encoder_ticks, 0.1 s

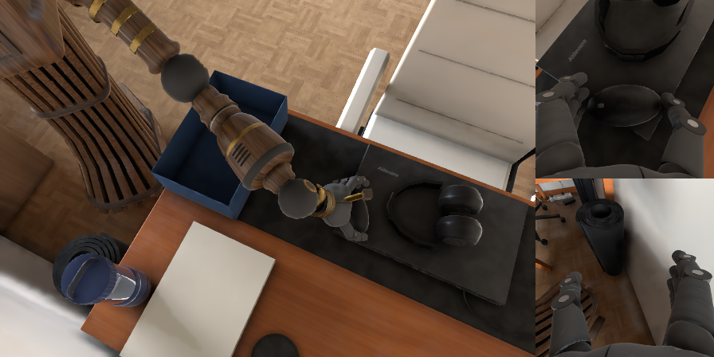R joints -67 45 130 -21 -10 128, 256 -278 -3, 71 32 -63, 47 -88 9, 126, tips 0 -75 145, 23 74 147, 0 74 147, -23 74 147. L joints 45 27 40 -18 -70 148, 657 680 59, 10 64 -76, 95 -28 -11, 106, tips 0 63 145, 23 -60 147, 0 -60 147, -23 -64 146. Torso joints 702. Camera 827 432 891, -36 8 -93, 34 94 -5
1291,2559,3528,1811,1935,3505,126,0,-75,145,23,74,147,0,74,147,-23,74,147,2561,2359,2505,1841,1248,3727,106,0,63,145,23,-60,147,0,-60,147,-23,-64,146,702

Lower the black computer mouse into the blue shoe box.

1291,2559,3528,1812,1935,3504,126,0,-75,145,23,74,147,0,74,147,-23,74,147,2561,2359,2504,1841,1249,3726,105,0,62,145,23,-60,147,0,-60,147,-23,-63,146,702
